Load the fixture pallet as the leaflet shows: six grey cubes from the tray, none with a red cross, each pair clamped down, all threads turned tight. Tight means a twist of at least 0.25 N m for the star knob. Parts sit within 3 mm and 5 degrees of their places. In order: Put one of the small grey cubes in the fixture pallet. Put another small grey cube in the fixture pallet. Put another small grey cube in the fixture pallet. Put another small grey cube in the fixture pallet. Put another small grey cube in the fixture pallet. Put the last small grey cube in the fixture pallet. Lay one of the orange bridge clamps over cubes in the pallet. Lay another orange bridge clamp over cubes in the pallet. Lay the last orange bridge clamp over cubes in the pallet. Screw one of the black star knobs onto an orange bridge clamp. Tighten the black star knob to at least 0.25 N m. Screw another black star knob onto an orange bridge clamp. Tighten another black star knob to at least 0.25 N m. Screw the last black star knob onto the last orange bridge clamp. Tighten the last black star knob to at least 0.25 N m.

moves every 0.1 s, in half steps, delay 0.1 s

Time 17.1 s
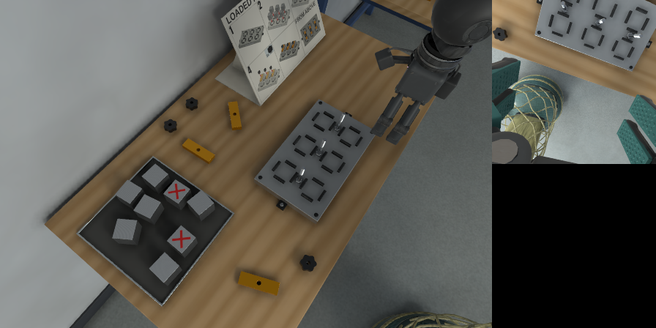C562 R575631350499600500555500583112e689532344

hold
B504500500
B513500500
B525500500
R495504503 B537500500
B547500500
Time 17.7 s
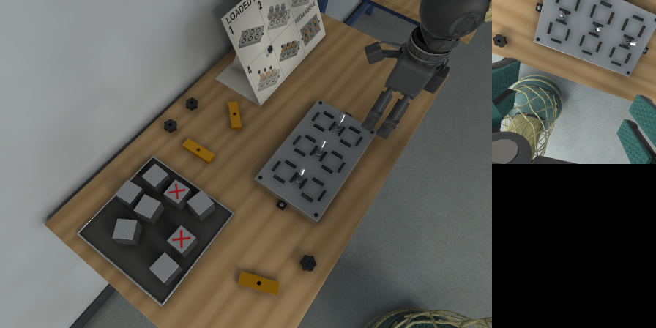C562 R567631355499600500556500583112e680532350

B554500501
B559500501
B562500500
B562500500
B559500501
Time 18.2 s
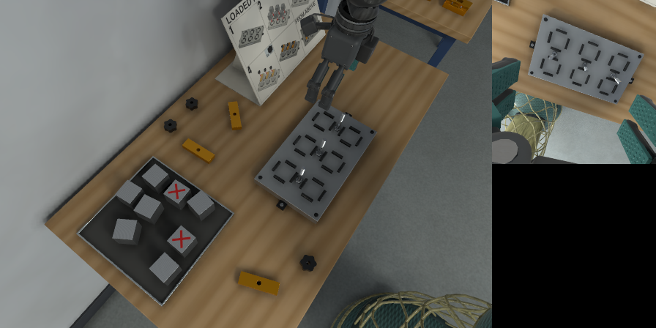C562 R540631373499600500555500583112e654532367

B552500501
B543500500
B532500500
B520500500
hold
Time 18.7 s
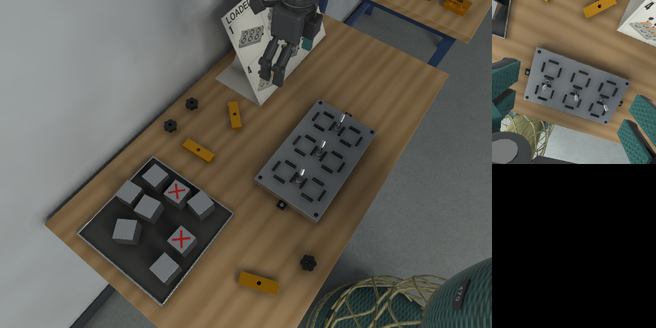C562 R523631384500600500555500583112e637532378

hold
hold
hold
hold
hold
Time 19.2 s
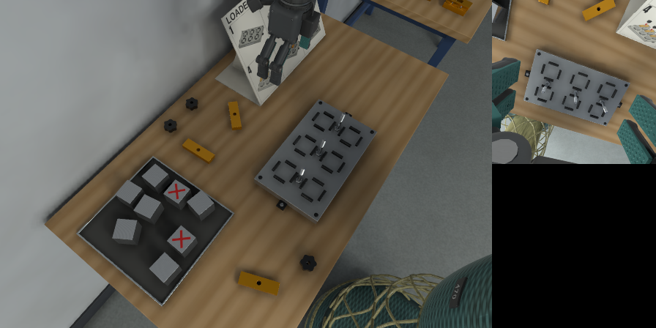C562 R523631384499600500555500583112e636532379

hold
hold
hold
hold
hold
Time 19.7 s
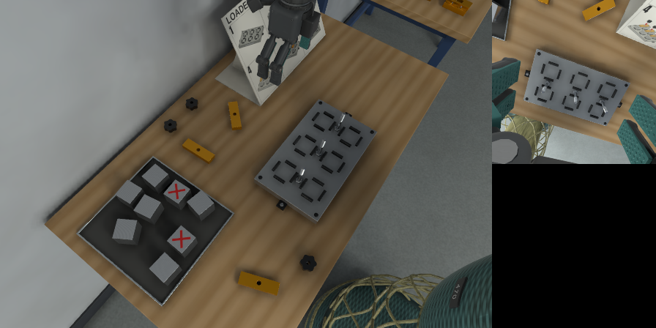C562 R523631384499600500555500583112e636532379

R498502496
R493506495e490504503
R486510491501500497500e483510507
R483516489503500496500e478514509
R481522485503500496500e474516511
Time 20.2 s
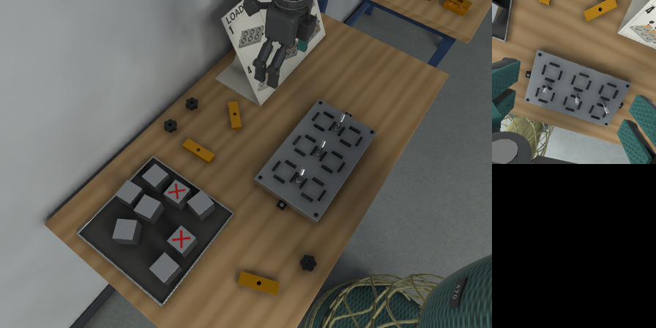C562 R521633382501600501555499583112e633533380

R477522483e471518513
R474526480503500496500e465522514
R470530477503500496500e458526515
R466536475503500496500e455530517
R464538471504500498500e451536519
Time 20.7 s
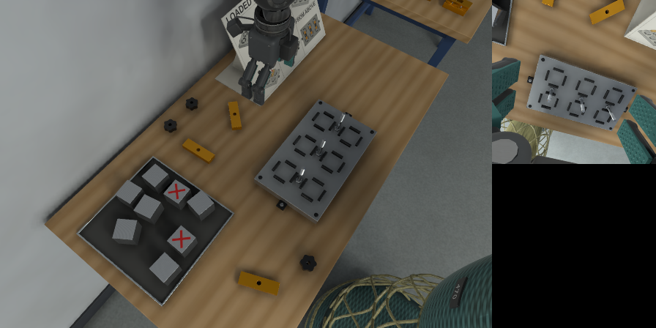C562 R513641377504600503555495583112e623540383

R463540468504500498500e449540520
R459542465504502498500e448544521
R458544463e448548521
R459544461502502499500e448552521
R460544458502502499500e448556521
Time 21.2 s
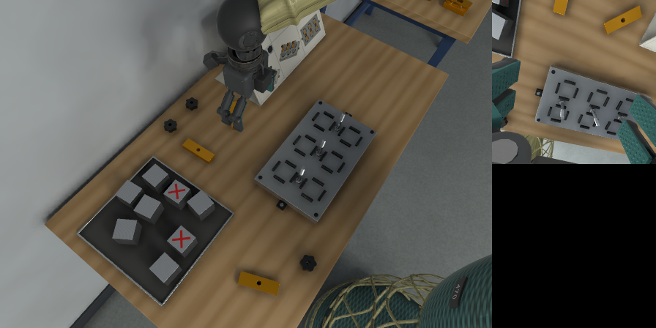C562 R502653367507600506556491582112e608552389

R459546456501504502500e447560519
R459548456501504502500e449562518
R460546458501504502500e450564517
R461546457499504503500e455566517
R463544456499506503500e457568516
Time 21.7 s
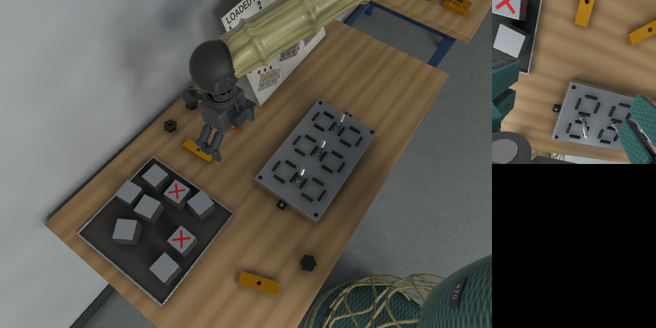C562 R491665355507600506560491580112e594569393

R466540457498508505500e460568514
R467538459498508505500e464566512
R470538460497506504500e464566510
R470536461497508504500e466566509
R472532465497508504500e472562508
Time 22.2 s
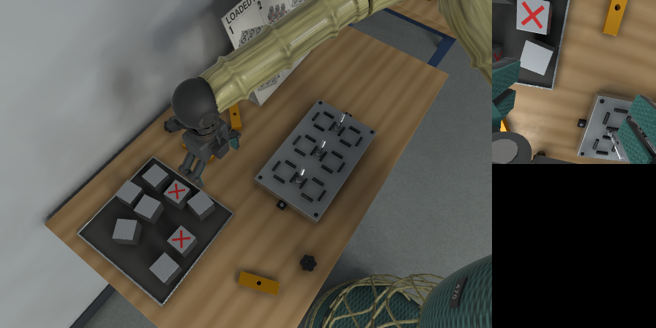C562 R483676344504600504566494575112e583587395

R477528469497508504500e476556506
R479526473497508504500e480554506
R480524475497508504500e482550505
R483522477497506504500e487544505
R485518481497506504500e488538502
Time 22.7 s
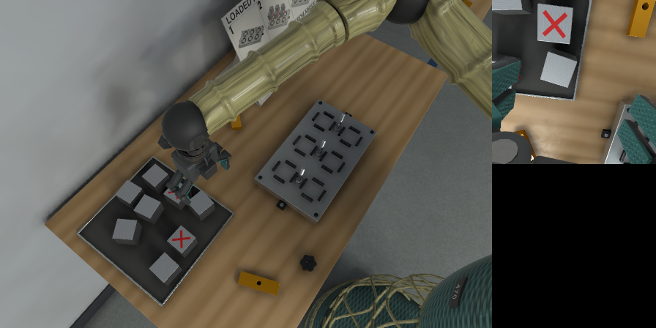C562 R477683337502600502571498570112e577601396

R490514485497506504500e493532504
R491510487e495526503
R493510490498504501500e494522501
R496506493e496514500
hold
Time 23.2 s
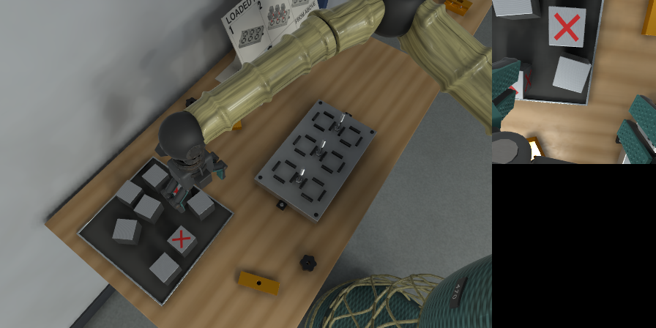C562 R475686334501600500574500567112e575607397

hold
R500500500
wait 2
R499518498501500502460
R501538497501500502460
R500562496500500500460e491532500
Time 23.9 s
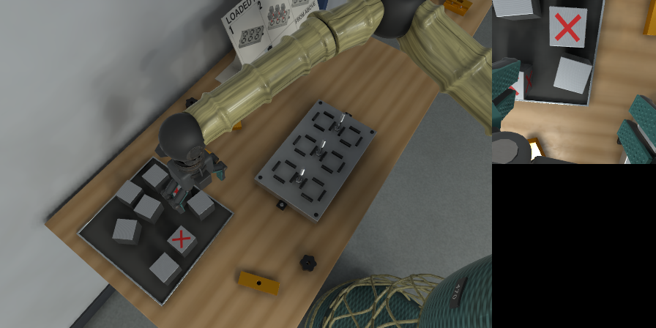C562 R475688334500600500574500567106e575609396

R498574496500500500473e488542499
R499572498e490536498
R500558500e493532499
R501540497
R501528497
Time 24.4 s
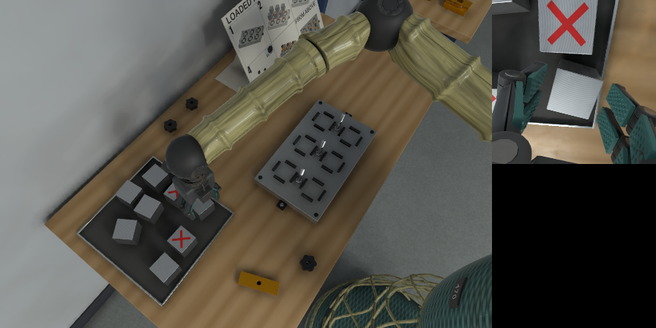C562 R475706333500600500574500567070e572618396

R500514500
hold
hold
R500500500500500500468
hold
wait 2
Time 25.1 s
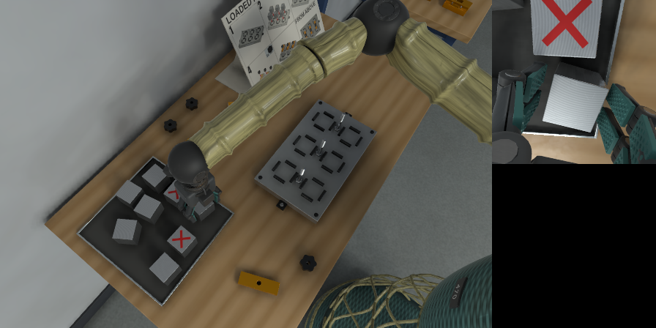C562 R474709334500600500574500567070e572619396

hold
hold
R499500498
hold
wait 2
R499480498
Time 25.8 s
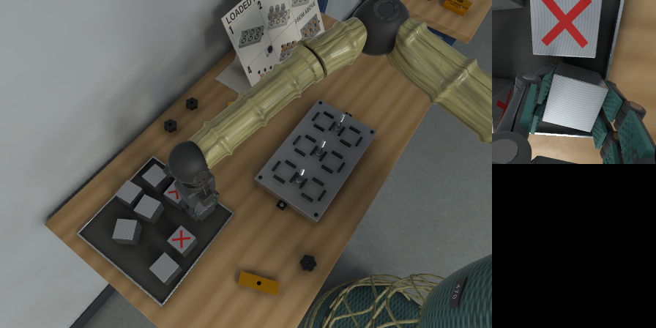C562 R475709334500600500574500567051e572619396

R505462502e510482506
R530454523501498502500e537478528
R560458545500496500500e563474546
R581468563498494501500e583478558
R591480569499494498500e594486561
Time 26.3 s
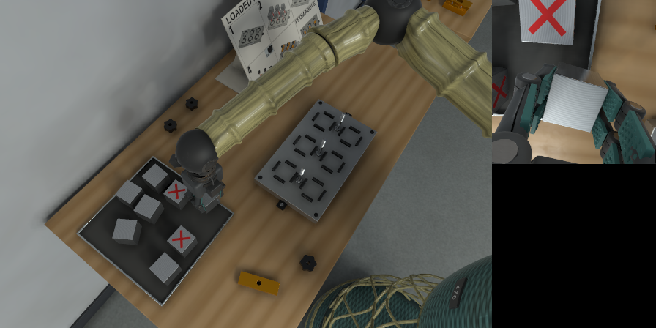C562 R483700340499600500573501569051e585613405

R594486570499494498500e599492559
R595486572e601492553
R595486572499496498500e606494550
R595488572501494497500e607496545
R596494571502494499500e612502540
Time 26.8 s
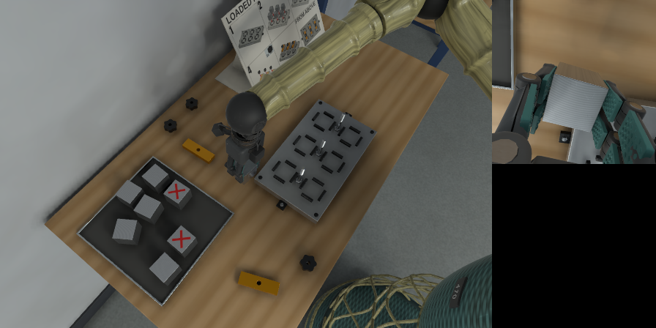C562 R508697360499600500569501572051e613611420

R595496572500494500500e614504535
R595496572499494498500e612506529
R595498572499494498500e617508524
R596498569501494497500e619514521
R596496571502494499500
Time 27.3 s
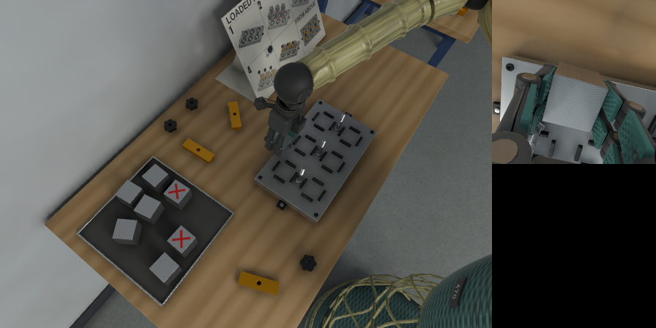C562 R533696379499600499565501576051e645614428

R595498572502494499500
R592498571499496498500e618516501
R586498565499496498500e606524496
R576498557502496499500e598522493
R556496543502496499500
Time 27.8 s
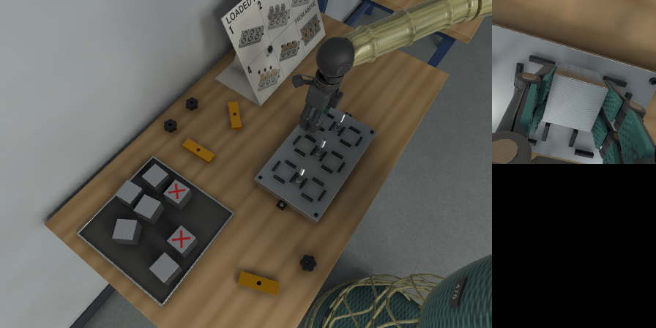C562 R558696398499600499561501579051e675619428

R536498526
R518502513
R507504505
hold
R499498498
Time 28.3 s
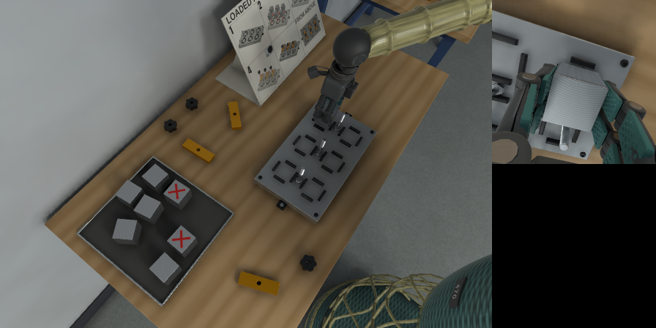C562 R565697404499600500560500580051e682620427

hold
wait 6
R504506498
R507514501
R505520502
R502520499
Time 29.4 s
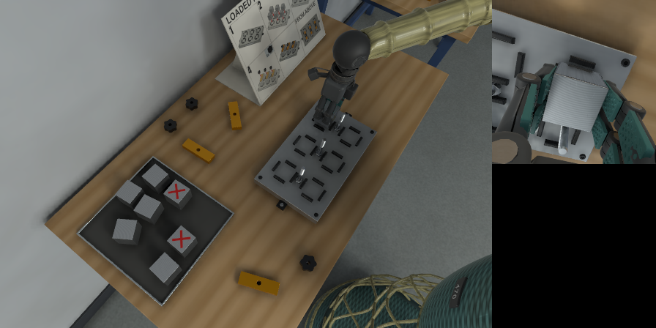C562 R566700404500600500560500580051e682621427

R499518498
R499512498
hold
hold
R499500498500500500516
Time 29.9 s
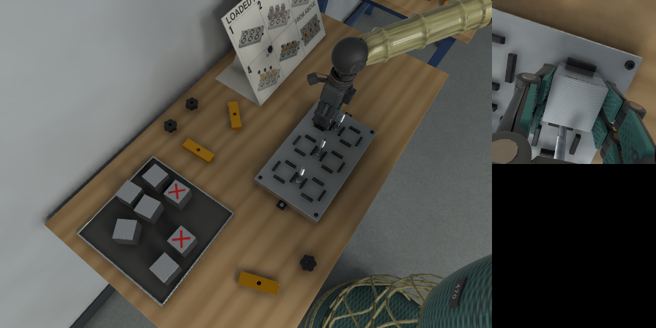C562 R566704404500600500560500580051e681621428

hold
hold
hold
R502496499
R501480497
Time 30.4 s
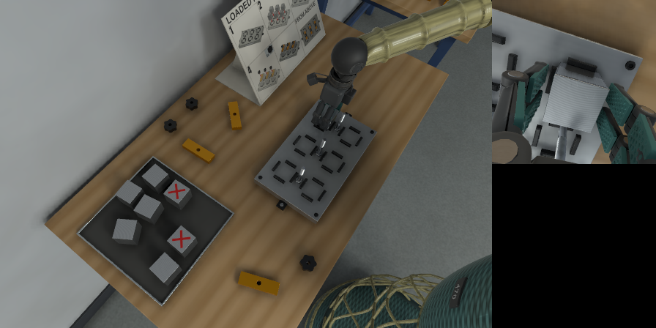C562 R566704404500600500560500580067e681621428

R494462494
R476450476e481486503
R455450454
R433470434
R418490421500502500500e393472507
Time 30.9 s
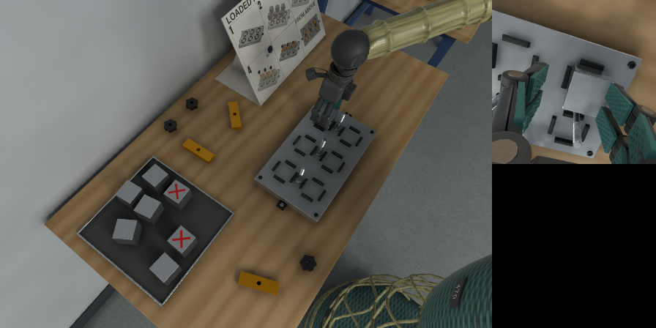C562 R559693397499600500560500580067e671616428

R414500414e382484504
R413502413e379486498
R413502413e377482490
R413502413498502501500e378484483
R413502413e377488477
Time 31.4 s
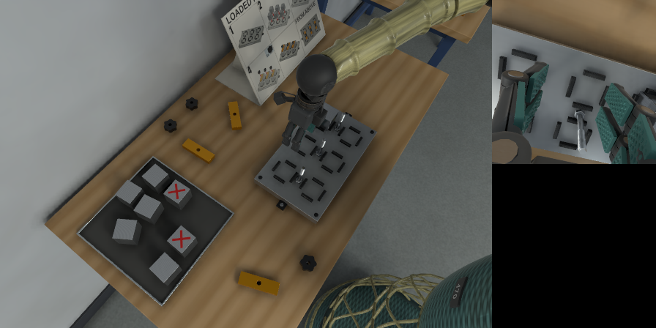C562 R536693374500600500561500579067e638611426

R414502414500502500497e379488471
R412502415e383490467
R411502413e385498461
R413502413499500503500e392500458
R414502414e392500451
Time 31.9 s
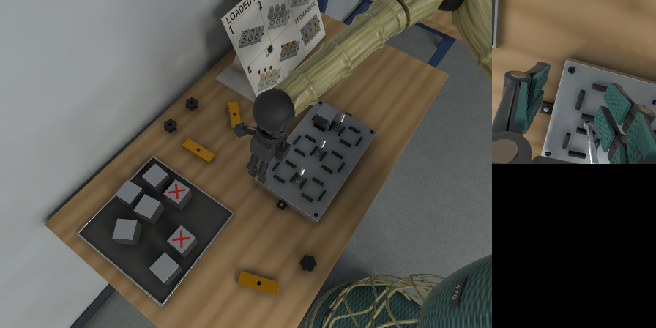C562 R513694350501600500562499578064e605609416

R414502414e393498443
R414502414500502500500e398502441
R414502414e400506435
R412502415e405508432
R412500415499502503500e410508428
